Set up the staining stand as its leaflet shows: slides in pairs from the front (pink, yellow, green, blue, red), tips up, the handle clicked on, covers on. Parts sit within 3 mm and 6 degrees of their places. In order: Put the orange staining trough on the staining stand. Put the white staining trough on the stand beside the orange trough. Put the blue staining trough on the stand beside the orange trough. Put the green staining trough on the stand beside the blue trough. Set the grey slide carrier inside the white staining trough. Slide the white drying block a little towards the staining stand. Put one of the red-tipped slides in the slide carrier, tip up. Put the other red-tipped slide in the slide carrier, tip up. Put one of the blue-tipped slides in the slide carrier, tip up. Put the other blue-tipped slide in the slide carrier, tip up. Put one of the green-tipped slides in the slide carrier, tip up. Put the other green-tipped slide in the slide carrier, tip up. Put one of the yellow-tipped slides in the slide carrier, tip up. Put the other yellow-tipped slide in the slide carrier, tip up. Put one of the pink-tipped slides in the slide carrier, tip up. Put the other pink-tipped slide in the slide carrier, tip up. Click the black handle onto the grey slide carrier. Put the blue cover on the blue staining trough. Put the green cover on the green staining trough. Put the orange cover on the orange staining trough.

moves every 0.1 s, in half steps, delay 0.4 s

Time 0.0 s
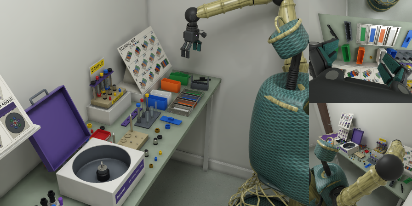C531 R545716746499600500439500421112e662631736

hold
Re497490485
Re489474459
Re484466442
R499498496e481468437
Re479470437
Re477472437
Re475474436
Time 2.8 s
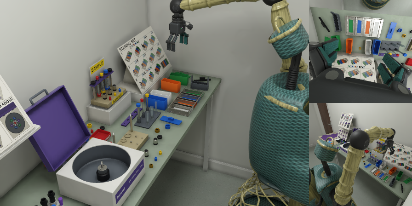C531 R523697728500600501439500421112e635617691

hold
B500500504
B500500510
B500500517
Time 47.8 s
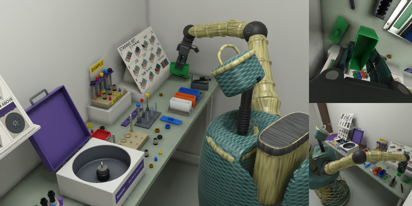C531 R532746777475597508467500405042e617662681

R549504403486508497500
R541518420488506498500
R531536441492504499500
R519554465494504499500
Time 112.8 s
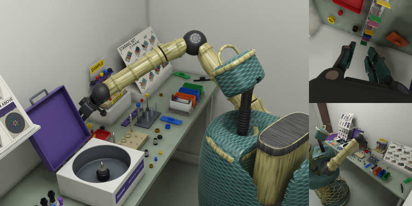C531 R397746620441577524463500407036e539660648

hold
hold
R502500502
hold
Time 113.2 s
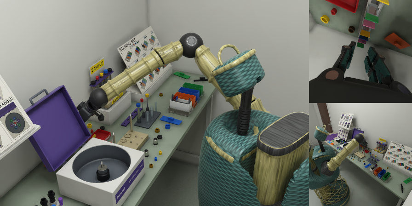C531 R395750619440577524463500407036e535663646

R502498502
hold
hold
hold
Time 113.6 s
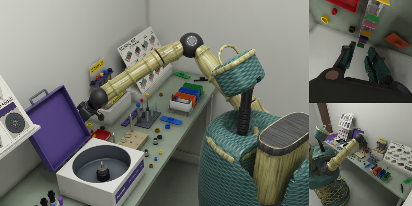C531 R396750620440577524463500407036e535663646

R500512500
R500524500
R500528500
R500524500
R500514500
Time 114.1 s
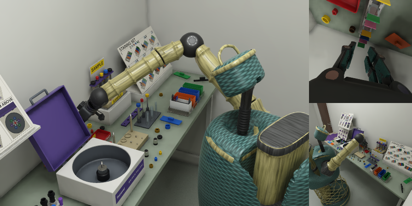C531 R396750620440576524463500407036e535662646

hold
hold
R500498500500500500486
R500498498
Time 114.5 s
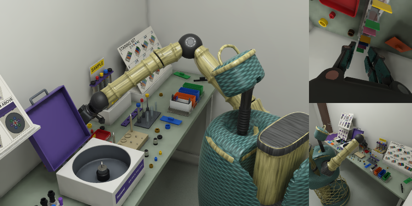C531 R396755620440576524463500407036e533664646

Re499506504
hold
R500500502
R500500502500500500496
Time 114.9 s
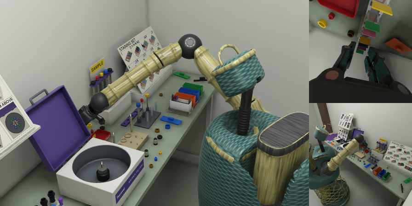C531 R396756620440576524463500407033e533664646

R500500500
hold
hold
hold
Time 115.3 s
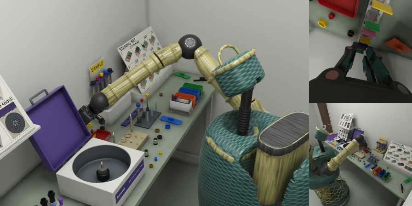C531 R396756620440577524463500407025e533665646

hold
R498500498
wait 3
R500464500
R500426500e523474498
R504398499e528472501
R511400504e534470504
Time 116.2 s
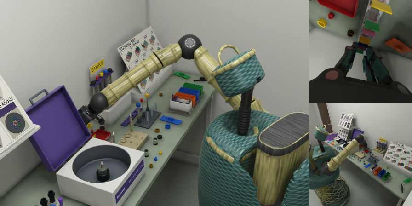C531 R396756620440577524463500407025e533665646

R540424524502500498500e554466516
R573452544502502498500e575464532
R592470554502502498500e586466539
R593478556503502496500e588470539
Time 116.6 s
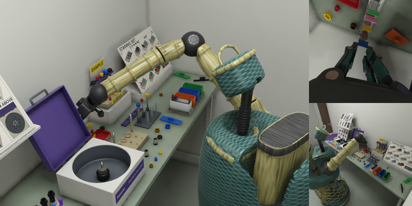C531 R396745620440576524463500407025e537660646

R594480554503502494500e589476537
R596480555505502495500e591478535
R598480555505502495500e594482532
R598478555503502494500e596486530
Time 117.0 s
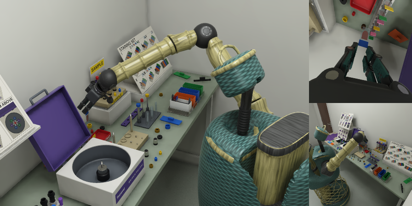C531 R410730628441576526462502407025e553652652

R598478553503504494500e599488527
R598478553505504495500e599492525
R596480553505502495500e600498523
R596484555503502494500e600502523
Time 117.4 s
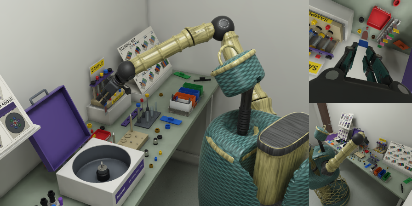C531 R431725640443577529461506408025e574647659

R598490555503502494500e600506521
R597494557505502495500e602512521
R597502559e602522521
R595508558503502496500e602528521
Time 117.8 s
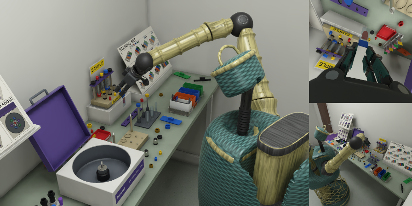C531 R453720651446578532460510409025e596646665

R594512560e600536521
R591516560503502496500e596542520
R590522562e596548518
R592526562502504498500e597552514
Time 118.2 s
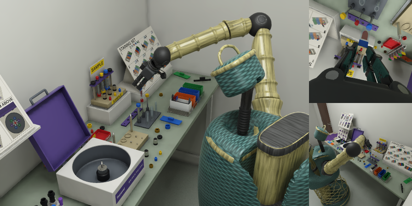C531 R474718664448578535459513410025e619649670

R590526562e595556512
R587526559503502496500e592560509
R581528556e582562507
R566532547e568556505
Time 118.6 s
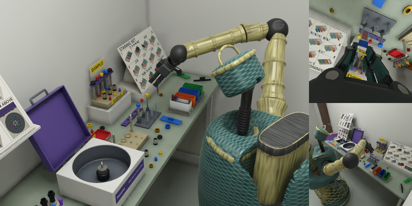C531 R495722677449578536459515410025e642658674

R543544529500502498500e540542505
R518554512e513528508
R504556503e498520512
R500548498
